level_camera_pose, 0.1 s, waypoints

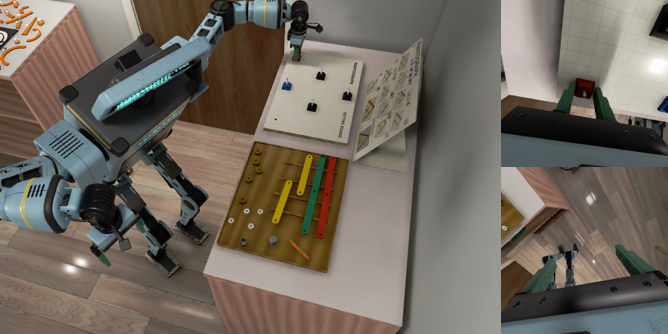R -374 1003 494, 0 100 0, -62 0 -78, 110. L 158 1198 1487, 0 100 0, -29 0 -96, 34. Base. Camera 1239, -3 80 59, 100 4 0
R407751373500600500438500422110 L539799622500600500471500404034 B500500500

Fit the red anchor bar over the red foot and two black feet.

L539792619500600500471500404034
